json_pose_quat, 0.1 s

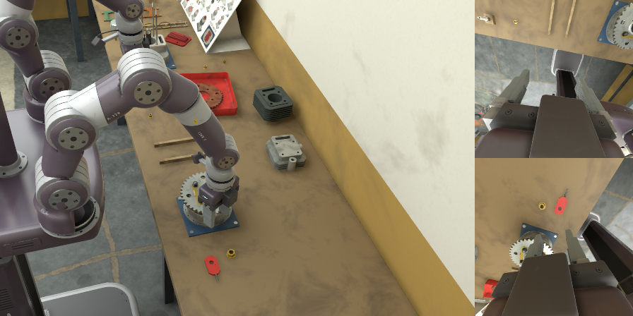R 403 -201 168, 0 1 -100, -86 -51 -1, 46. L 285 221 311, 1 1 -100, -1 -100 -1, 94. Base. Camera 88 -1007 1199, 29 66 -69, 94 -32 9
{"right": {"position": [0.403, -0.201, 0.168], "rotation": [0.007, -0.869, 0.495, 0.002], "gripper": 0.046}, "left": {"position": [0.285, 0.221, 0.311], "rotation": [0.003, -1.000, 0.004, -0.004], "gripper": 0.094}, "base": [0.000, 0.000, 0.000]}

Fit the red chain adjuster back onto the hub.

{"right": {"position": [0.393, -0.249, 0.150], "rotation": [0.003, -0.812, 0.583, 0.003]}, "left": {"position": [0.284, 0.220, 0.311]}}
